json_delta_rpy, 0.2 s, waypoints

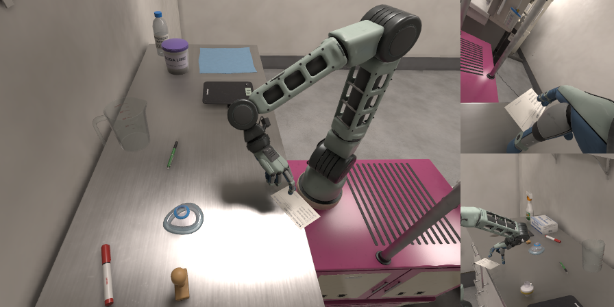R 530 124 47, -11 13 -99, -67 72 17, 80, tips 25 -1 106, 20 91 103, 5 91 105, -9 34 62, -20 33 60. Camera 695 560 619, -5 -69 -72, -100 4 3

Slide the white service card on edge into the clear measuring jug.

{"arm": {"position": {"x": -0.1, "y": -0.4, "z": -0.1}, "grip": 1.00, "thumb": {"thumb_x": -10.0, "thumb_y": -9.9, "thumb_z": -2.2}, "index": {"index_x": -0.1, "index_y": -1.0, "index_z": 0.8}, "middle": {"middle_x": 0.1, "middle_y": -1.5, "middle_z": 0.2}, "ring": {"ring_x": 0.5, "ring_y": -0.4, "ring_z": -5.6}, "little": {"little_x": 2.4, "little_y": -0.5, "little_z": -7.6}}}
